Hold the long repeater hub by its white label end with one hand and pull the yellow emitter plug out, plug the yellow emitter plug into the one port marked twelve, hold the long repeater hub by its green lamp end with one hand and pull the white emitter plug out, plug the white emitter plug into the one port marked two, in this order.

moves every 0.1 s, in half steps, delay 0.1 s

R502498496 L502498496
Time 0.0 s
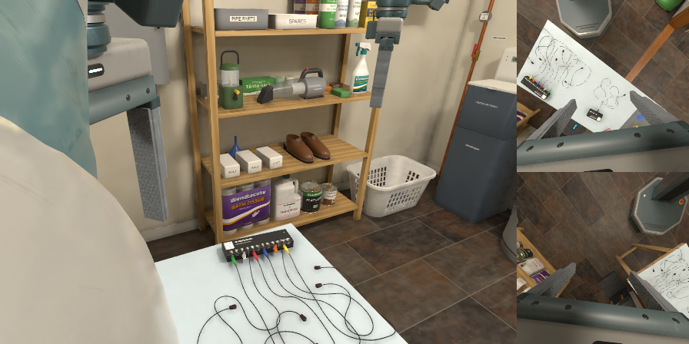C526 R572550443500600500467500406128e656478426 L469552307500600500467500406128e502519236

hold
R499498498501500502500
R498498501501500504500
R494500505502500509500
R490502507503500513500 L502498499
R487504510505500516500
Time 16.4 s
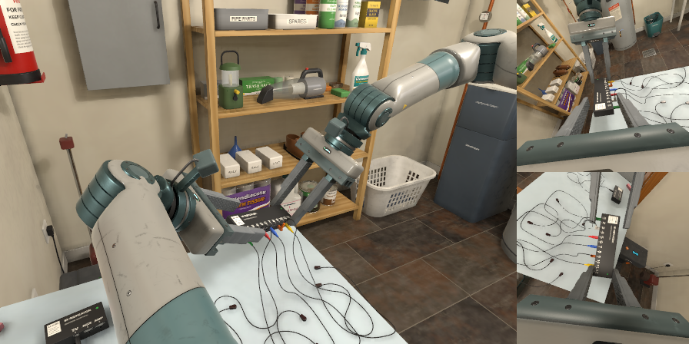C526 R515598392443582488440470574044e627523437 L498588373552556565559531426066e513558261

hold
hold
hold
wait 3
L503498498500500500460
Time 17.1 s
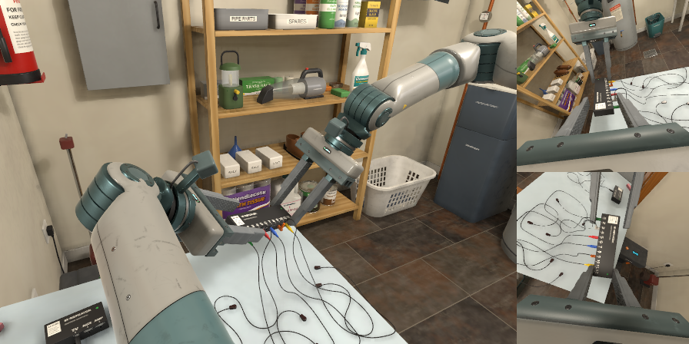C526 R515598392443582488440470574044e627524437 L497588373551556565560531426066e513559260

L503498498500500500460
L503498498500500500460
L503498498500500500490
L502498496500500500490
L502498496500500500490
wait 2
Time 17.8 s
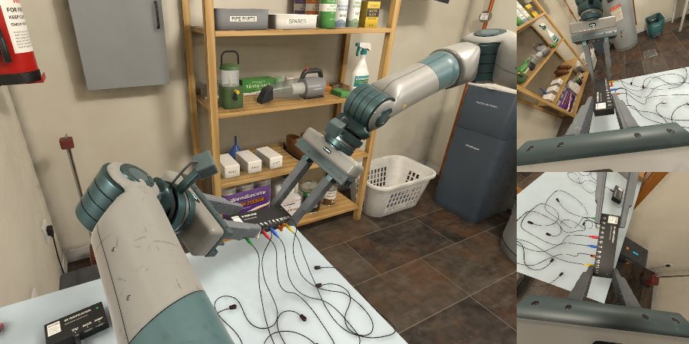C526 R515598392444582488440470574044e627523437 L497588374551555565560531426044e513559260

hold
hold
R500496497501502502518
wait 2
R503498498500500500500 L503494498
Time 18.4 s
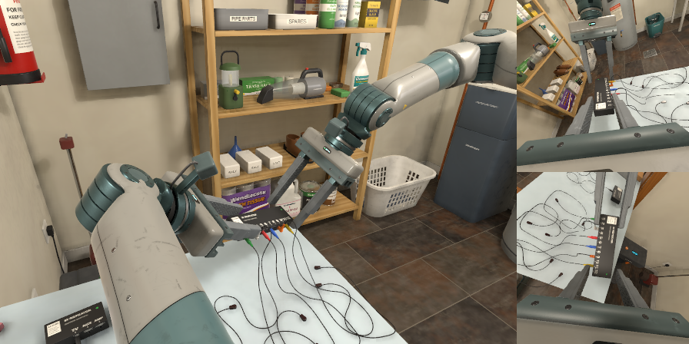C526 R515598392443581488440469574062e627523437 L497589373551556565560531426044e513559260

R509488498 L503494498501500502500
R519470498
R528450497497506500500
R535438496490518497500
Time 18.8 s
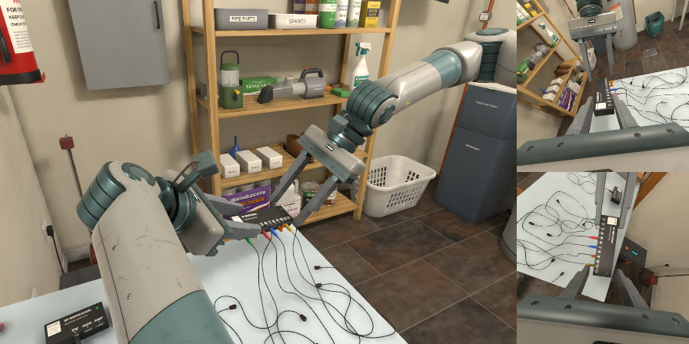C526 R516595392443581488440469574062e628523438 L497589374551556565560531426044e513559260

R532444493484536495500
R523466487476554491500
R512486483472566489500e478494497
R507498482469572489500e465494494
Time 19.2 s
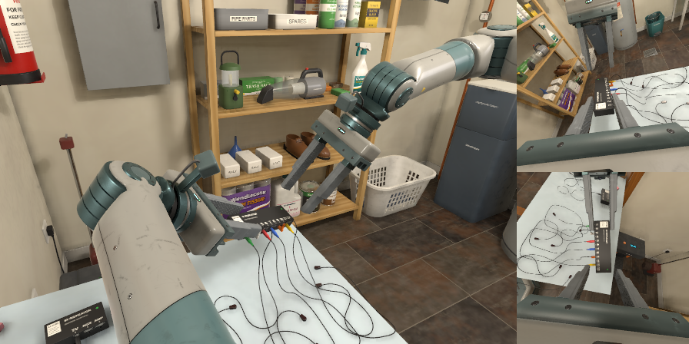C526 R521588391444582492457479588062e633521438 L498588373551556565560531426044e513559260

R504502482467576490500e458492492
R505502484467576490500
R505504481467576490500
R507504480466576488500
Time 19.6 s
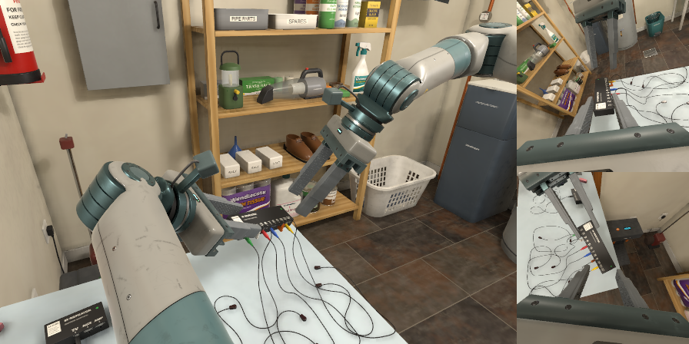C526 R522588388448585500501500600062e626520437 L498588374551556565560531426044e513559260

R505504481466576488500
R505504481466576488500
R505504481467572490500e459500489
R508502481471566492500e464496489
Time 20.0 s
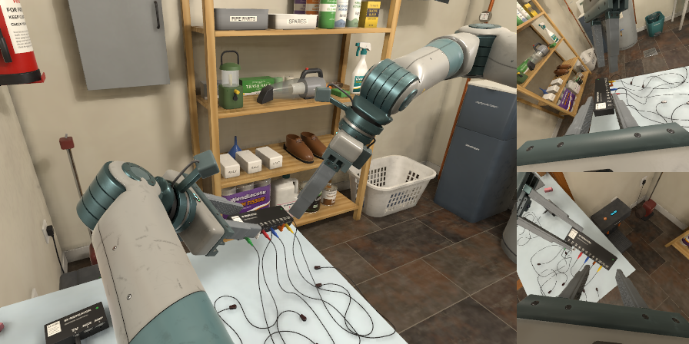C526 R522590385454589504543518589062e619521435 L497588374551556565560531426044e513559260

R505500484477556493500
R505500486482542493500
R504500489486530495500
R504500492492520496500
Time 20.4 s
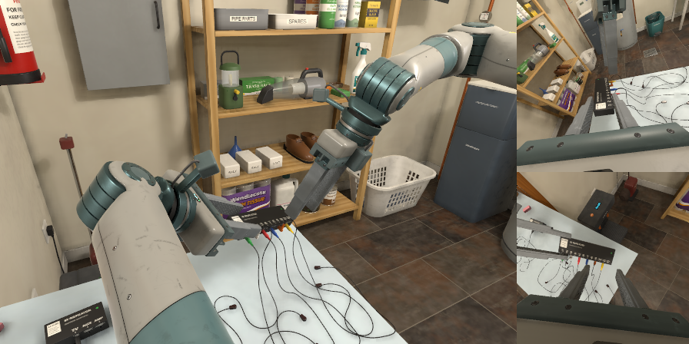C526 R523590383459591505565525571062e615520434 L497588373551556565560531426044e513559260

hold
hold
R500498497500502500500
hold
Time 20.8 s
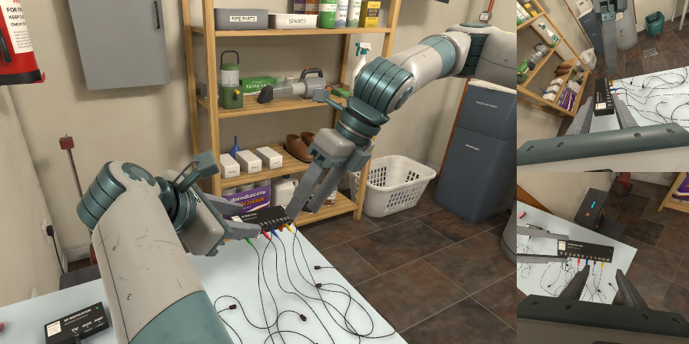C526 R523590383460592506569526567062e614520434 L497588373551556565560531426044e513559260

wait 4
R503498498500500500460
R503498498500500500460
R503498498500500500460
R500498497500500500489
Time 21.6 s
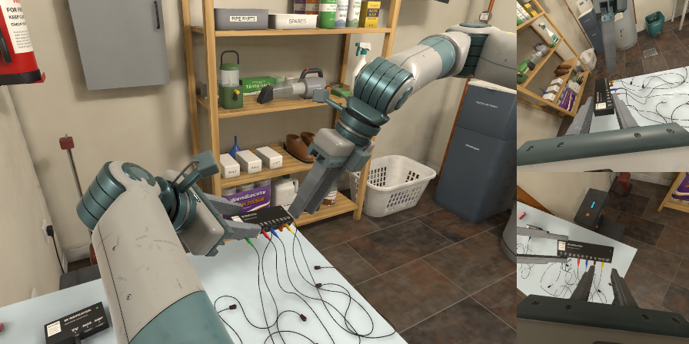C526 R523590383460592506569526567020e614520434 L497588374551556565560531426044e513559260

hold
hold
R499504496
R495516496501500502500
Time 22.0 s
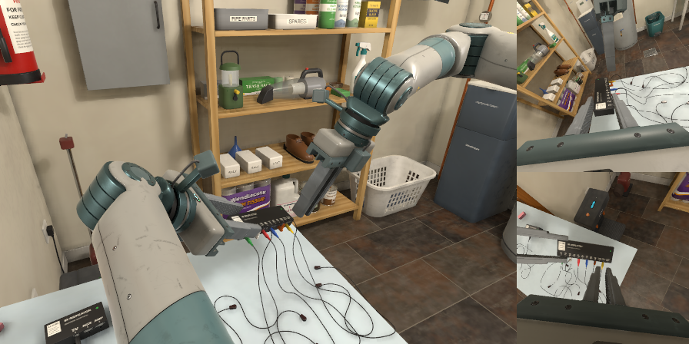C526 R523590383460592505569526567012e614520434 L497588374551556565560531426044e513559260

R488530497
R482542499500500503500
R479544499
R482542499
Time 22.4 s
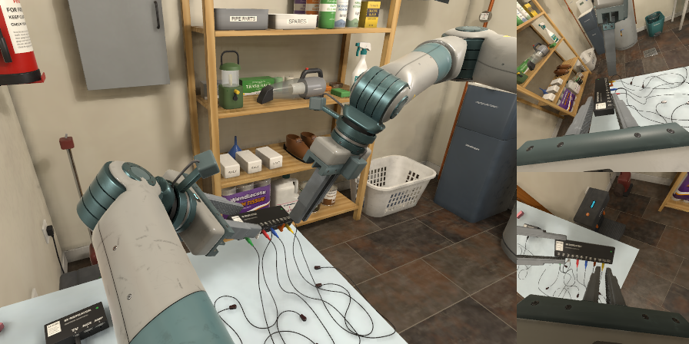C526 R521595383460591506569526567012e613522434 L498588373551556565560531426044e513559260

R486532498e484512495
R492522499
R494510499
R499504498
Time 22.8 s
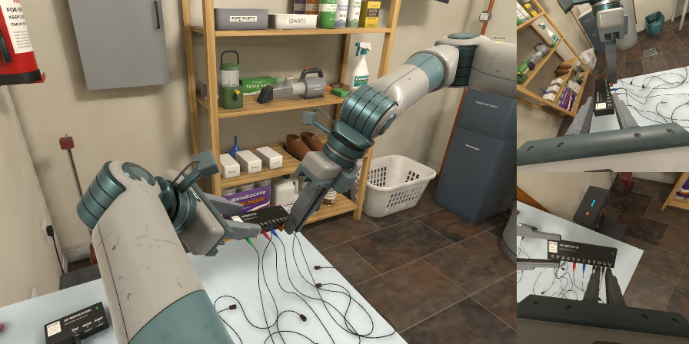C526 R518601383459591505569527567012e610525433 L497588374551556565560531426044e513559260

hold
hold
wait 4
R500498497500500500488
hold
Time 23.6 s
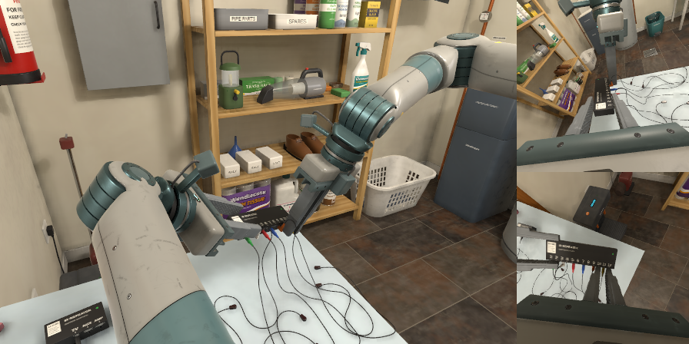C526 R518602383459591505569527567012e610525433 L497588374551556565560531426044e513559260

hold
hold
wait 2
R504498495500502500500
R506500491499502498500
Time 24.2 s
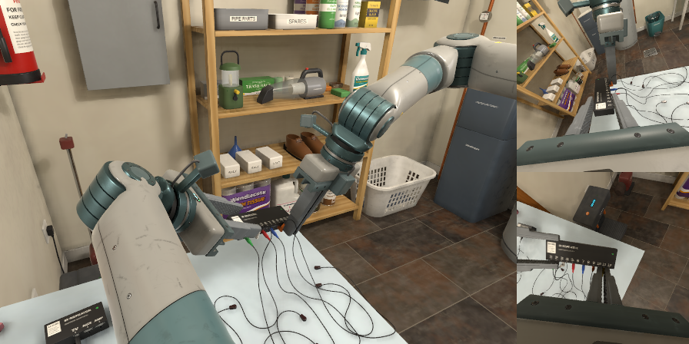C526 R518602383459591505569527567005e610525433 L497588373551556565560531426044e513559260

R509500488497504500500
R510502487496504498500
R510502487
R510502487496502498500
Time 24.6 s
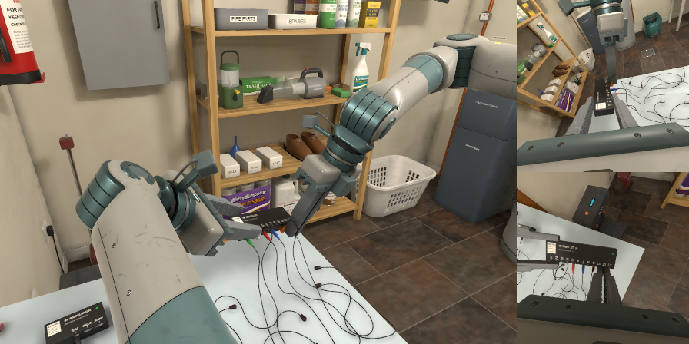C526 R519602382459591505571528565005e610526433 L498589373552557564559530425044e513558261

R510502487
R510502487
R509502488
R509502488499502498500
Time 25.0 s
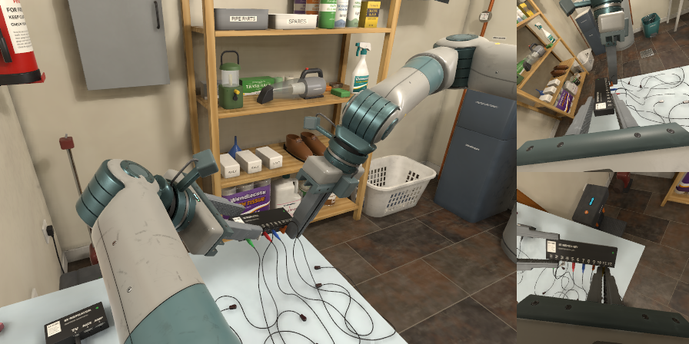C526 R520602381460591504571528564005e610526433 L498589373552557563558530425044e513558261

R507502490499502498500
hold
R504500495
hold
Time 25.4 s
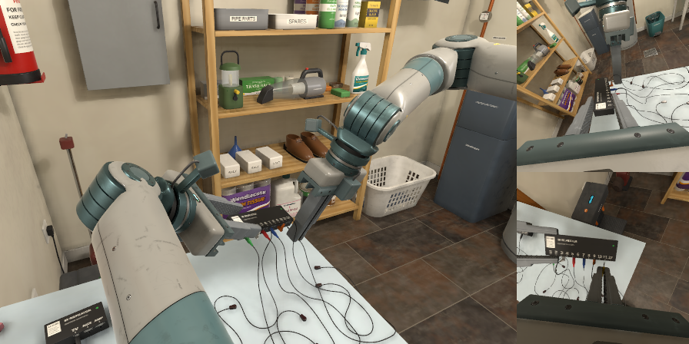C526 R520603380460592504572528564005e610526433 L497588373551556565560531426044e513559260

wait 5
R506498505503496500500
R511500512504494502500
R513500513506494501500
R511500512506494501500
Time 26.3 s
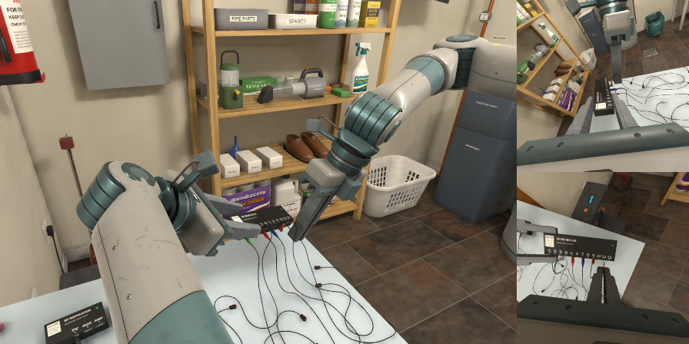C526 R521603381460592505571528565005e612527433 L497588373551556565560531426044e513559260

R505498506
R501498504
R498496504
R498496504
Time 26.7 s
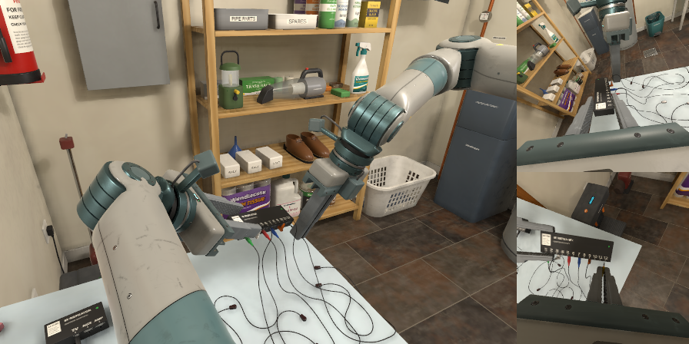C526 R522603383460591505569526567005e612527434 L498588374551556565560531426044e513559260

R498494504
R497494502
R495494504501498502500
R493494508
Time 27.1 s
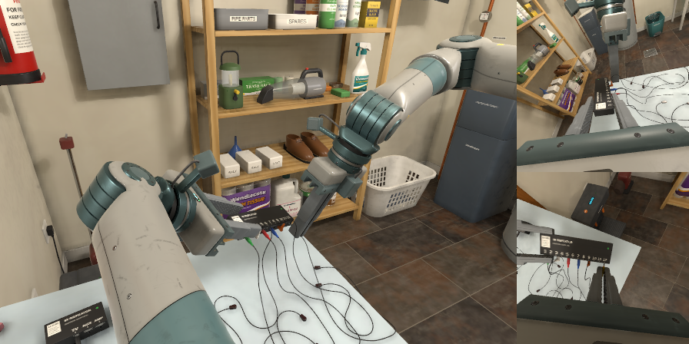C526 R521603384460591505569526567005e613526434 L497588374551556566560532427044e513559260

R493494510504498502500
R493494510504498502500
R493492510504498502500
R493492510504498502500
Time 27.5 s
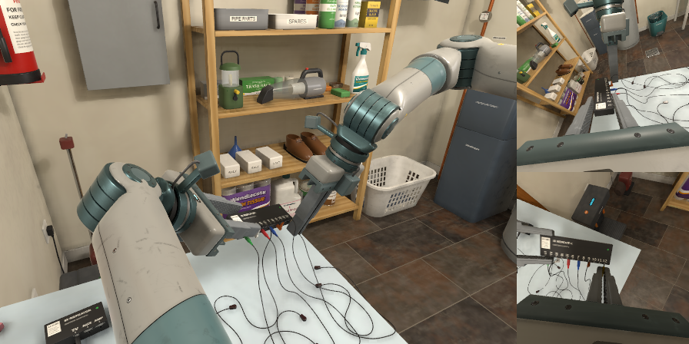C526 R520603385459591506568526569005e613526434 L497588374550555567561532428044e512559259

R493492510504498502500
hold
R497496502
R500498497501502502500
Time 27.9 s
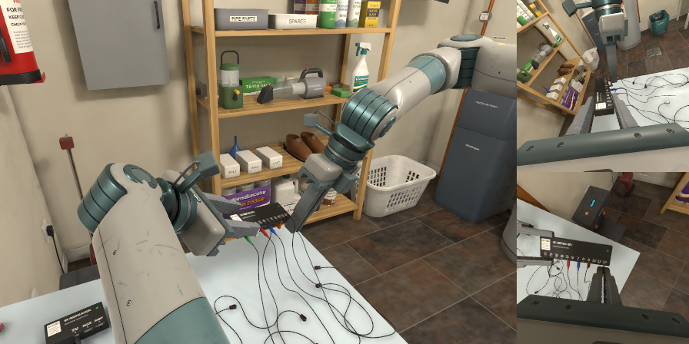C526 R520602386459591506567525570005e613526434 L497588374549555568562533429044e512560258

R504500492498504501500
R507500490
R507498492497504500500
R505498494
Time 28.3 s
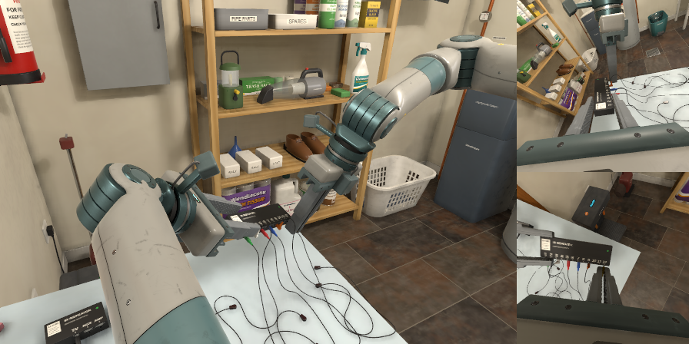C526 R520603385459591506568526569005e613527434 L497588374550556566561532427044e513559259

hold
hold
hold
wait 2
R502496499501500502510
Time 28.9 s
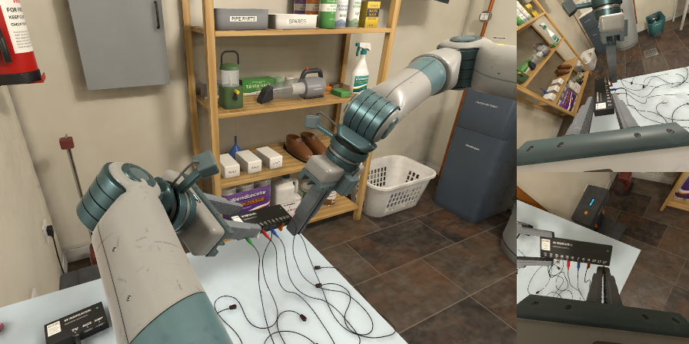C526 R520603385459591506568526568005e613527434 L497588374551556566560532427044e513559260

R502496499501500502509
hold
hold
R505488496502498499500
R514470495e502482499
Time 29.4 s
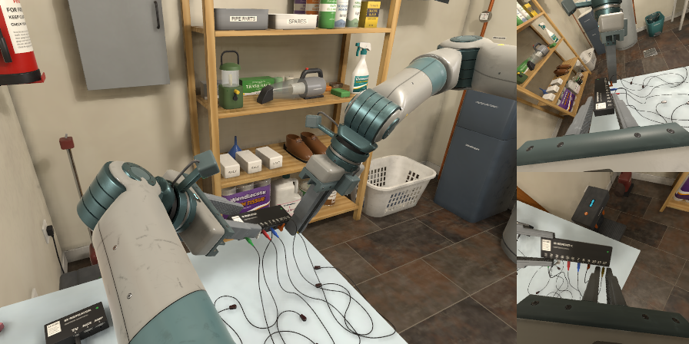C526 R520602385459591506568526568014e613527434 L498588374551556565560531426044e513559260

R518458497508486501500e512478503
R516458501516470505500e522476506
R509470506523452507500
R500480507528438511500
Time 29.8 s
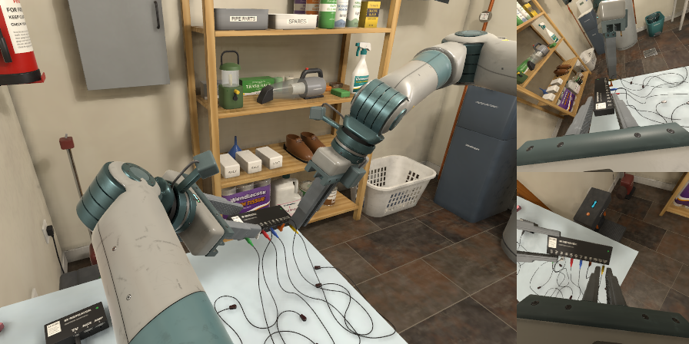C526 R523597385457590507561523576014e616523435 L497588373551556565560531426044e513559260

R497488510530432513500
R494492509531428514500
R494494509532428516500e544502512
R496494508532428516500
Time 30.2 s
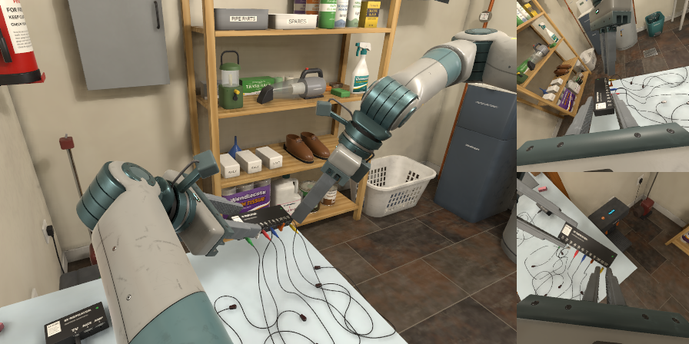C526 R522595387449586504527512596014e623523437 L497588374551556565560531426044e512559260

R496492508532428516500
R498494507534428515500
R496494508534428515500
R496494505534428515500e531494504
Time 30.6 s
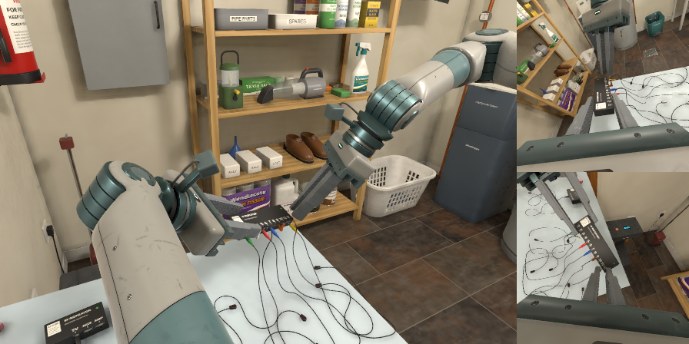C526 R521595389443582498491496600014e629523438 L498588373551556565560531426044e513559260

R496494505531432514500
R498492504527438512500
R500494503523448510500
R500494503517460509500
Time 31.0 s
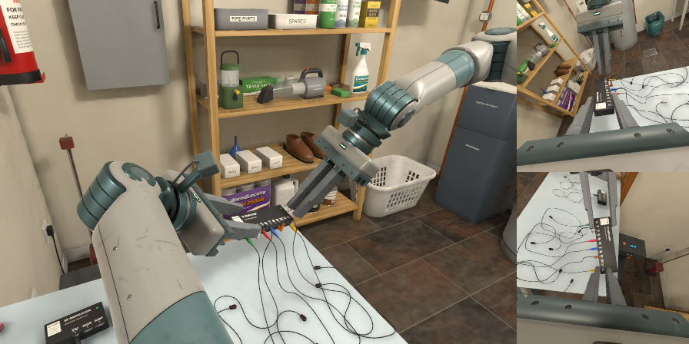C526 R520594390439579489455478587014e634523438 L498588374551556565560531426044e512559260

R501496502512470506500
R502498499508480504500
R502498499
hold
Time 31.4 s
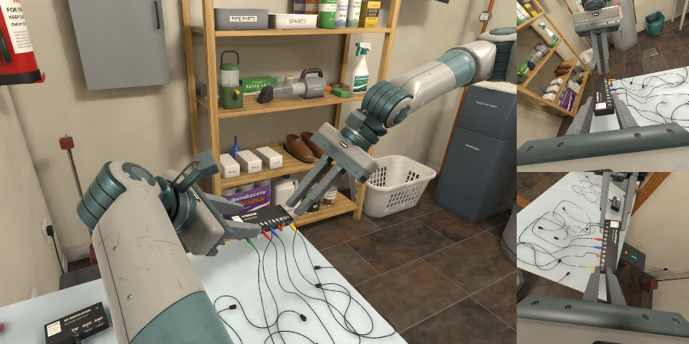C526 R520594390439577483440469573014e636523439 L498588374551556565560531426044e512559260

hold
hold
R500496497500500500540
R500496497500500500540
R500496497501500502540
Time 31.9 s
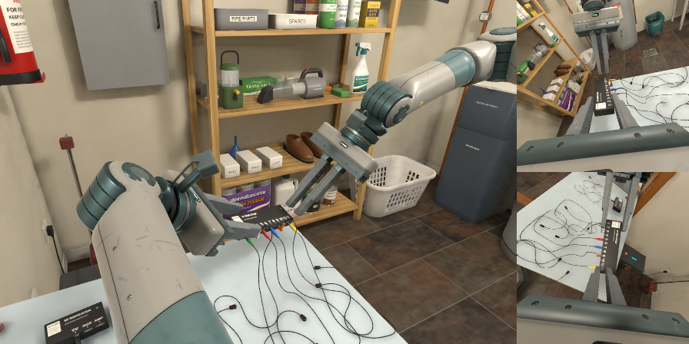C526 R520594391439577483439468573044e636523439 L497588374551556565560531426044e512559260

R500498497501500502540
R503498498500500500534
hold
R500500497
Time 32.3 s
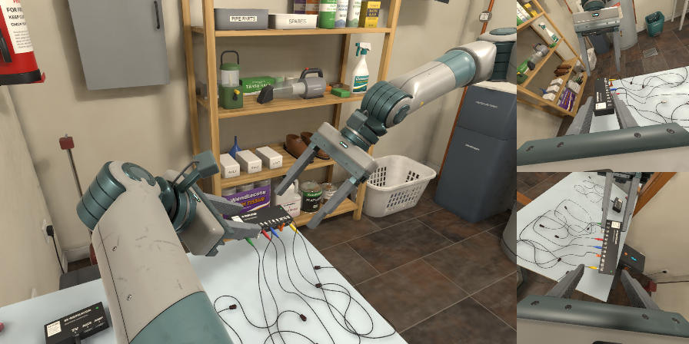C526 R520594391439577483439468573088e636523439 L497588373551556565560531426044e512559260

R494510495
R487520493500498500500
R483526491
R482528489
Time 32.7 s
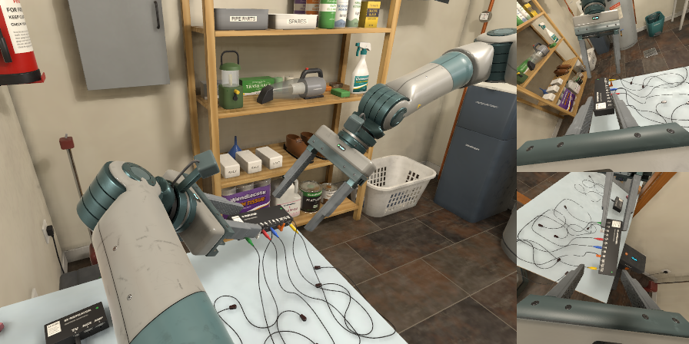C526 R519597390439577482439468572088e634524438 L497588373551556565560531426044e512559260

R484522492
R490514493
R494506495
hold
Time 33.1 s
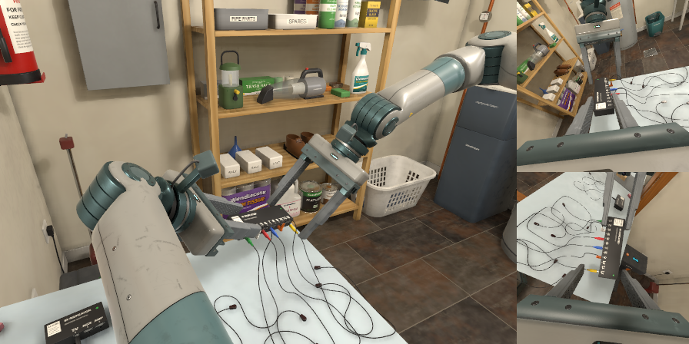C526 R516600389439577482439468572088e631525438 L497589374551556565560531426044e512559260

hold
hold
R500498497501500502477
hold
hold
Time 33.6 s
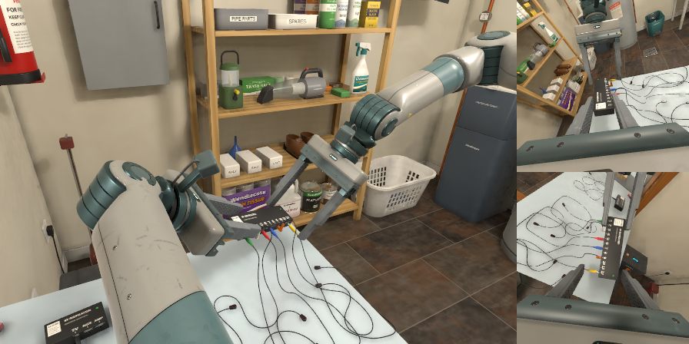C526 R516600389439577482438468572077e631525438 L497588374550556565560532426044e512559260

hold
hold
hold
hold
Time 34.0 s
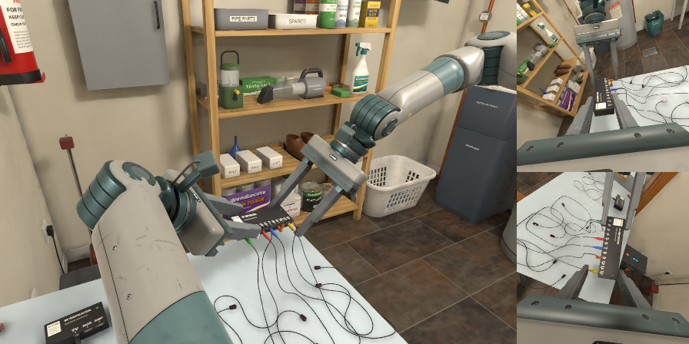C526 R516600389439577482439468572068e631525438 L497589373551557565559532426044e512559260

R502498496503500500507
hold
hold
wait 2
R500498497501498502511
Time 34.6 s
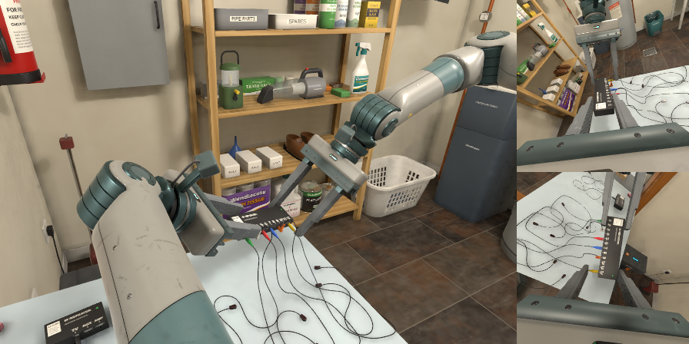C526 R516600389439577483439468572069e631525438 L498589373551557565559532426044e512559260

hold
L502496499
hold
R505494496499502498500
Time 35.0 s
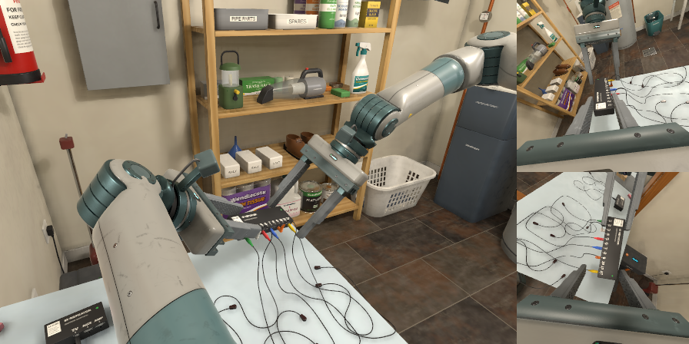C526 R516600389439577482438468572079e631525438 L497589373551557565559531426044e512559260

R510488497497504500500
R511484502497504500500
R503484508
R494486512e497488500
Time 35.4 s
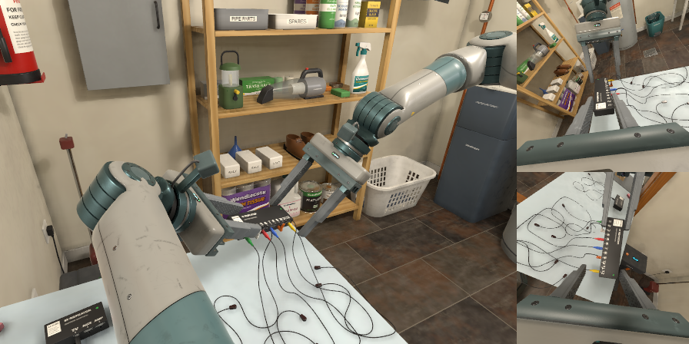C526 R517599390439577482440469573080e632525438 L497589374551556565560531426044e513559260

R490490513
R492494509
hold
hold
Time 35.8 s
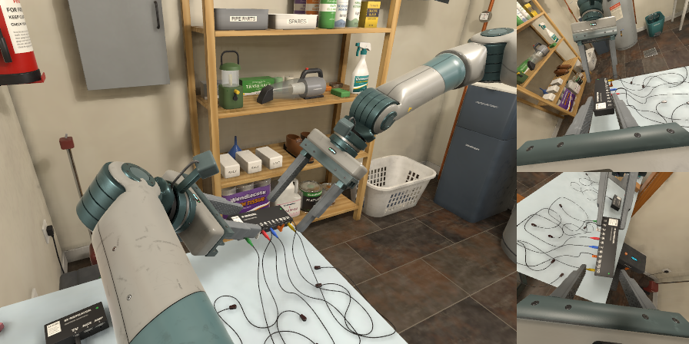C526 R516598392439577482440469573080e632523438 L497589374551556565560531426044e513559260

R500498497500500500500
hold
hold
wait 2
R503496498500500500460
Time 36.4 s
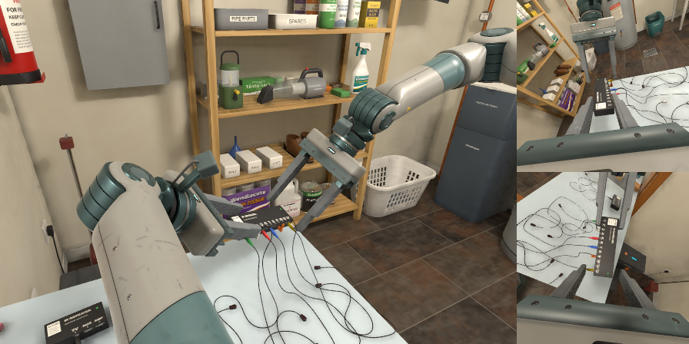C526 R515598392439577482440469574080e632523438 L497589374551556565560531426044e513559260

R503496498500500500460
R502496496500500500460
R502498496500500500490
R502498496500500500490
R502498496500500500490
hold
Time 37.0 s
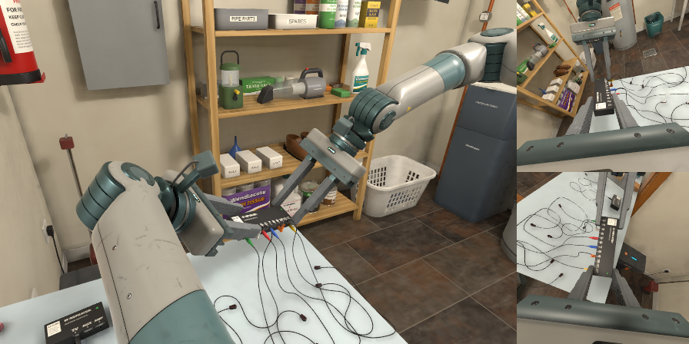C526 R516597392439577482440469574044e632523438 L498589373551556565560531426044e513559260

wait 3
L502496499500500500518
hold
R500496497
L502498496
L504488492
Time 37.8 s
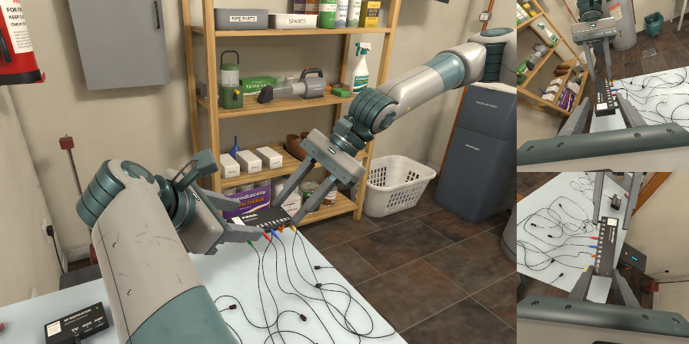C526 R516598392439577482440469574044e631523438 L497588374551556565559531426062e513559261

L503468485
L505452481497490500500
L509442478493476500500e474490442
R505494494505508496500 L507456482486462495500e475494428
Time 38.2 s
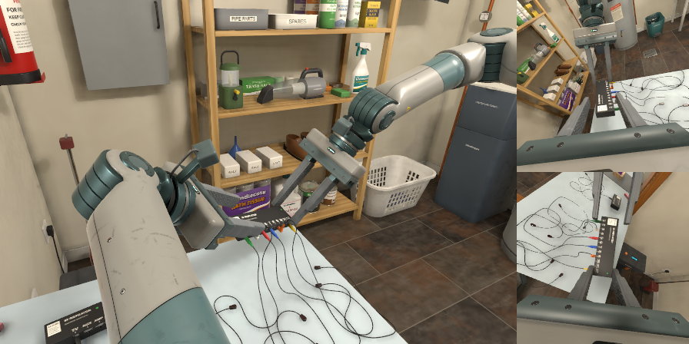C526 R515598392439577482440469574044e631523438 L498584372550557566562530427062e511558258

R510488487516526488500 L499482488485450487500
R513480480525542481500 L490508493482444476500
R512474476530552477500 L484522495480446470500
R509470476531556474500 L479526496476448468500
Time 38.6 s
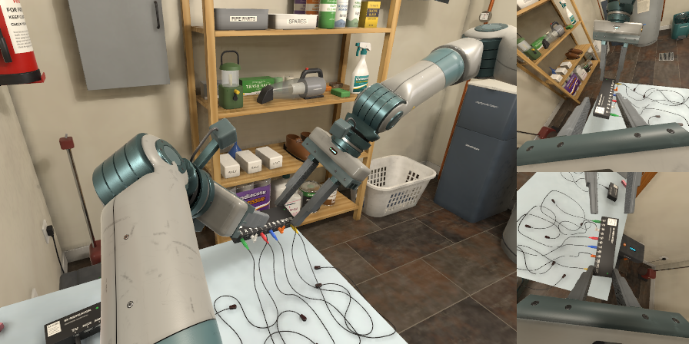C526 R517596390445584501451466580044e622519436 L497582370534561572583516447062e507559245

R508470474529556473500 L481526495469450469500
R507470472528556471500e342442424 L482528493461452469500
R504474469527556469500e342442412 L483526491454454470500
R501476469524554472500 L484524489451460472500
